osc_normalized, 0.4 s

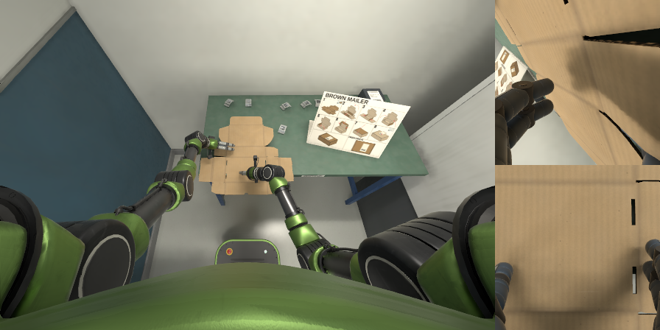R 525 -37 33, 50 0 -87, 9 -99 5, 126, tips 0 -75 145, 12 74 147, -12 73 147. L 681 106 34, 16 -83 -53, 50 53 -68, 45, tips 0 30 145, 12 -31 147, -12 -31 147. Base. Head 0 62. Camera 98 0 912, 47 0 -88, 0 -100 0

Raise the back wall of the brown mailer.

[0.050, 0.002, -0.083, -0.014, 0.002, 0.000, -1.00, 0.000, 0.000, 0.000, 0.000, 0.000, 0.000, 0.000, 0.000, 0.000, 0.002, -0.001, -0.001, 0.000, 0.000, 0.000, 0.23, 0.000, 0.011, 0.005, 0.000, 0.000, 0.000, 0.000, 0.000, 0.000, 0.000, 0.000, 0.000, 0.000, 0.000]
